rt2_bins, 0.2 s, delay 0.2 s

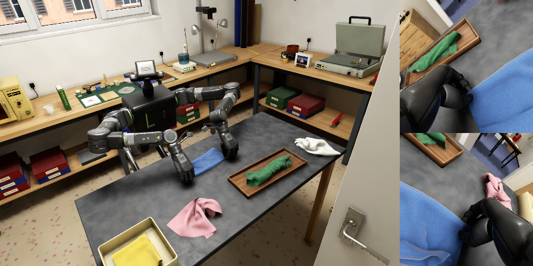R 548 -81 18, -7 3 -100, 100 -1 -7, 19, tips 15 29 124, 21 62 125, 4 63 125, -13 61 122, -27 65 109. L 554 162 17, -11 -3 -99, -99 0 11, 4, tips 15 -37 125, 21 -57 126, 4 -57 126, -13 -57 122, -28 -60 109. Base. Camera 1313 -498 823, -70 47 -54, 59 80 -8

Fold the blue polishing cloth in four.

0 128 128 127 128 128 128 240 128 129 128 128 125 128 128 126 128 128 125 128 128 125 128 128 128 127 128 128 128 255 128 126 128 128 131 127 128 131 127 128 131 128 128 131 128 128 128 128
